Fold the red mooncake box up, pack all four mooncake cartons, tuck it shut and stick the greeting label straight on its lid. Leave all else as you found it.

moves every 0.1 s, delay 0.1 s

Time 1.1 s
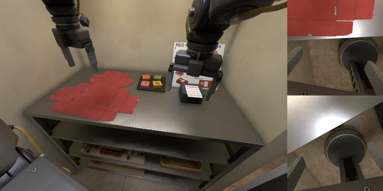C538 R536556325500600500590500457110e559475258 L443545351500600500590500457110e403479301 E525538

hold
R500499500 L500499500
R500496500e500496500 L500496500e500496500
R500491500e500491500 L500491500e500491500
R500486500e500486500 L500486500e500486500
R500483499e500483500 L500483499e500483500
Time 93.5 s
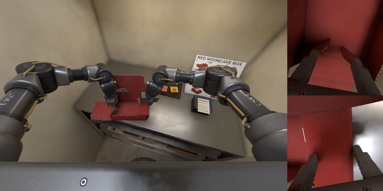C554 R501666352479597509597520513062e573581330 L451669352500600501497501400059e402575327 E500554

Re481498501
hold
hold
hold
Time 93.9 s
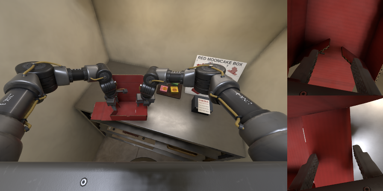C554 R499668352486598511599512512062e563580330 L452669352501600501497501400059e403574326 E500554

hold
hold
R498502503
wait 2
R498505505502502496500 L495513502
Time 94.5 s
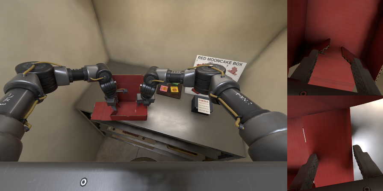C554 R499668352486598511599513512062e563580330 L452669352500600501497501400059e403574326 E500554

R498508507505505493500 L495512502
R497510508506506490500 L496511502
R497510508506506491500 L496510502
R498508506504504494500
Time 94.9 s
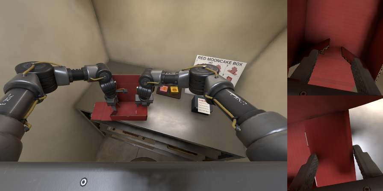C554 R498670353496598517600503506062e558580330 L451669352500600501497501400060e403574326 E500554

R499505504502502497500
hold
hold
R503509505507502500464
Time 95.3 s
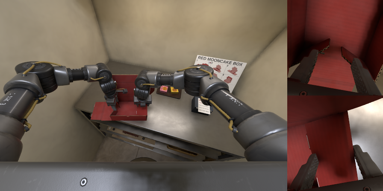C554 R498671354500598520600499504062e553581329 L452669351500600500497500400059e403574326 E500554

R507515507514503501500
R508520508518503501500
R506519509518501501500e515524492
R502519508515500501500e511526490 Le502502500
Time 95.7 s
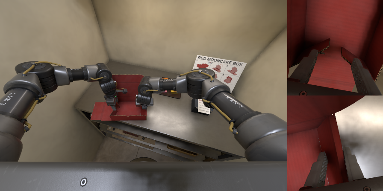C554 R501676356500593537600499500027e556584328 L451669352500600500497500400060e403574326 E500554

R502517508512500500500e509522491
R502511507e506515493
R503508505e505511495
hold
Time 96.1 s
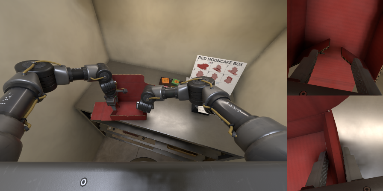C554 R502680357500587549600500500026e560592325 L451669352500600501497501400060e403573326 E500554

hold
hold
R501501502500500500480
Re504505497
R502502502
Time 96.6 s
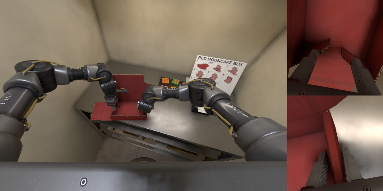C554 R503681358500587550600500500026e561594324 L451669352500600501497501400060e403573326 E500554

R502502502e505509495
Re503509496
R500503502
R500506502e503509495
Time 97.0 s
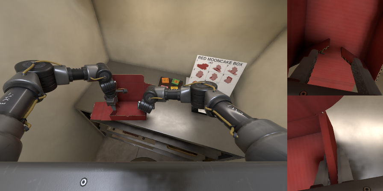C554 R504681358500587550600500500009e563596323 L451669352500600501497501400060e403573326 E500554

R500509502e502510494
R500512502
R500515502
R500518502
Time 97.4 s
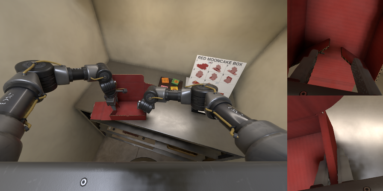C554 R503681358500587550600500500009e564599322 L451669352500600501498501400060e403573327 E500554

R500520502500500499504
R501519501
hold
R501516501
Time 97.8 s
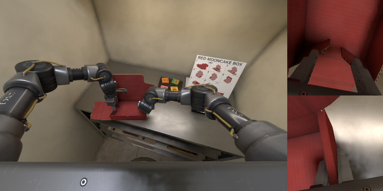C554 R503682359500587550600500500009e564599322 L451669352500600501498501400060e403573327 E500554

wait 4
R500515501500500500510
R500514501500500500506
R500513501
R501509502
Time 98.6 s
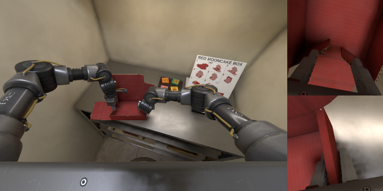C554 R503683358499587549600501500019e564600321 L451669352500600501498501400060e403573327 E500554

R501504503
R501501503
R501501503 L498510501
hold
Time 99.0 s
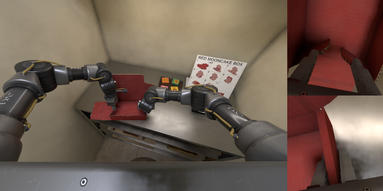C554 R504682358500588548600500500015e564599321 L451669352500600501498501400060e403573326 E500554

hold
R499499502501500499491
R498497502
R498497502
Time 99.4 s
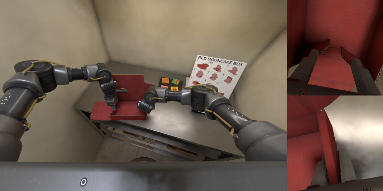C554 R504682358500587549600500500015e564599321 L451669352500600501498501400060e403573326 E500554

R500499502
R500500502
R500501502
R501504502
R501507502
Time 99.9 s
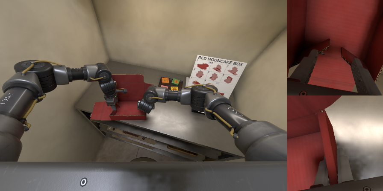C554 R504681358500587549600499500009e564599321 L451669352500600501498501400060e403573326 E500554

R501509502
R501512502
R501515502
R501518502
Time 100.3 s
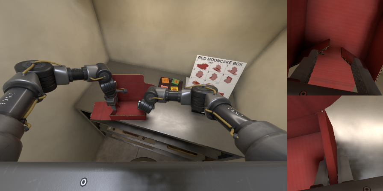C554 R503682358500587550600500500009e564600321 L451669352500600501498501400060e403573327 E500554

R501518501500500500504
R501517501
hold
hold
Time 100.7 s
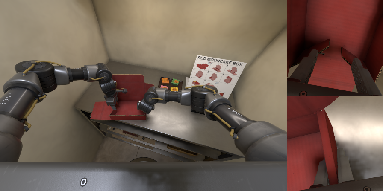C554 R503682359500587550600500500009e564600321 L451669352500600501498501400060e403573327 E500554

hold
hold
R501515501500500499510
R501514501500500499506
R501511502
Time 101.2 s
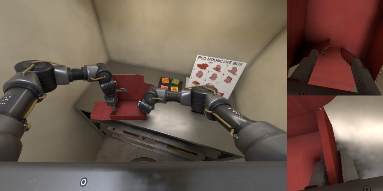C554 R503683358500587549600500500019e564600321 L451669352500600501498501400060e403573327 E500554

R500508502
R500504503e499498501
R500501503
R500501503
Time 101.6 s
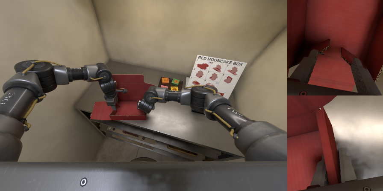C554 R503682358500588548600500500015e564600321 L451669352500600501498501400060e403573326 E500554

hold
R500502502
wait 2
R500502502500499500492
R499501503
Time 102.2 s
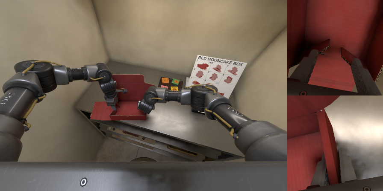C554 R504682358500587550600500500015e564599321 L451669352500600501498501400060e403573326 E500554

R498500504
R498500504
R498502504
R498504503
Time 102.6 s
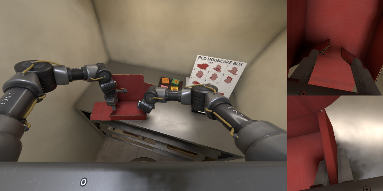C554 R503682358500587549600500501009e564599321 L451669352500600501498501400060e403573326 E500554

R498507503
R498510502
R498512502
R498515502
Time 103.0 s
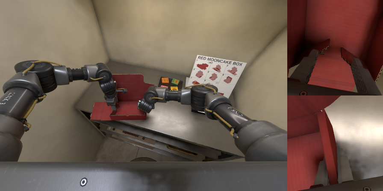C554 R503682359499587549600500501009e564599322 L451669352500600501498501400060e403573327 E500554

R498518502
R498519502
R498519502
hold
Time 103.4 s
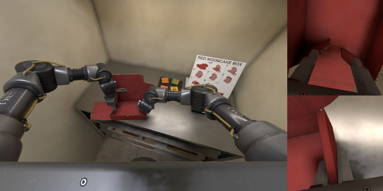C554 R503683359499587550600500501009e564600322 L451669353500600502498502400060e403574327 E500554

hold
R498518502501500499495
hold
R499518502
hold
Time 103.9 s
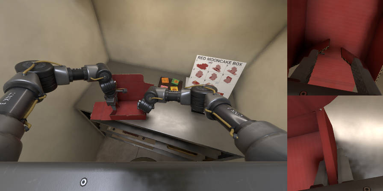C554 R503683359499587549600500501009e563600322 L451669353500600502498502400060e403574327 E500554

hold
hold
hold
R499518502
hold
hold
R499503504499500500500
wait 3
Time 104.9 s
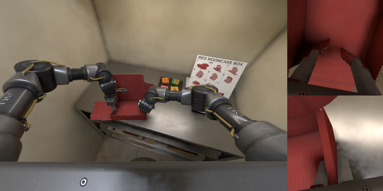C554 R503682359499587549600500502008e565600320 L451669352500600501498501400060e403573326 E500554

hold
R499501502500500500500
hold
hold
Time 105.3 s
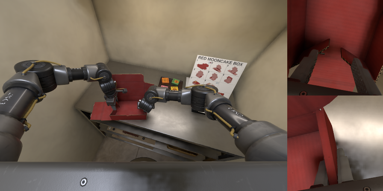C554 R503683359499588548600500501008e564600321 L451669352500600501498501400060e403573326 E500554

hold
R500501502500500500507 L497509501
L495509502
L493509502
L492508503
L492508503
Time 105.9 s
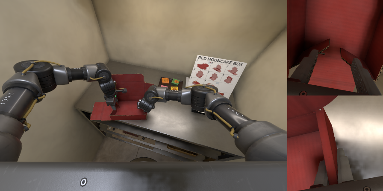C554 R503683359499588548600500502009e564600321 L451669352501600501497501400059e402573326 E500554

hold
R500501501
hold
L494508502
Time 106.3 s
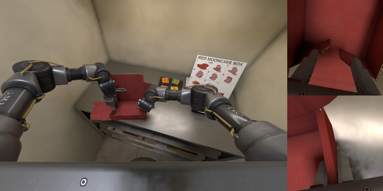C554 R503682359499588547600500502009e564599321 L450669352501600501496501400058e402573326 E500554

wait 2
R500509500504500500500 L496504502
R500515499506500499500 L497500501
R500515498 L497497501
L496494502
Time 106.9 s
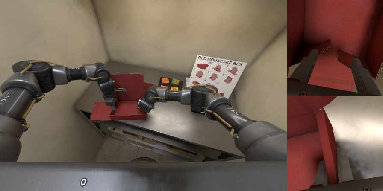C554 R503683359499587549600500502009e564600321 L450669352500600500497500400060e402573326 E500554

R500516497
R500519498505501500500 L499498502
R500522498 L501500502
R500524498
